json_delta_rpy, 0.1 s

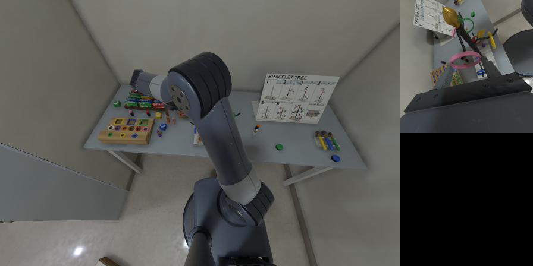R 458 190 290, 9 -78 -62, -96 10 -26, 68. Base. Camera 11 154 742, 54 -1 -84, -1 -100 0

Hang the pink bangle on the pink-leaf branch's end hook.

{"arm": {"position": {"x": -0.7, "y": -7.4, "z": -7.1}, "grip": 0.57}}
